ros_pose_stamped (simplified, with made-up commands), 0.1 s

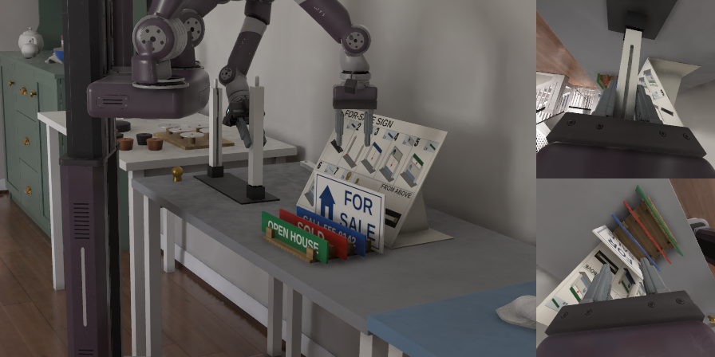R 503 -258 254, 1 0 -100, -100 0 -1, 51. L 269 166 165, 32 -63 -71, 89 46 0, 34. Base. Camera 347 -2134 602, -2 97 -23, 100 2 2
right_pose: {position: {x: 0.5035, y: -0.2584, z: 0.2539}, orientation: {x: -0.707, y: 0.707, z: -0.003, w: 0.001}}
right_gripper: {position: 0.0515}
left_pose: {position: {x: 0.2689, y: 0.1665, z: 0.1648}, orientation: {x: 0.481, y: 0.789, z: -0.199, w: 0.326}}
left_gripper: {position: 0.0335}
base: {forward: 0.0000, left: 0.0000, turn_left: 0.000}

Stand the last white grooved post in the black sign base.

right_pose: {position: {x: 0.5037, y: -0.2583, z: 0.2538}, orientation: {x: -0.707, y: 0.707, z: -0.003, w: 0.002}}
left_pose: {position: {x: 0.2695, y: 0.1664, z: 0.1545}, orientation: {x: 0.481, y: 0.789, z: -0.198, w: 0.326}}
left_gripper: {position: 0.0237}
base: {forward: 0.0000, left: -0.0001, turn_left: 0.000}
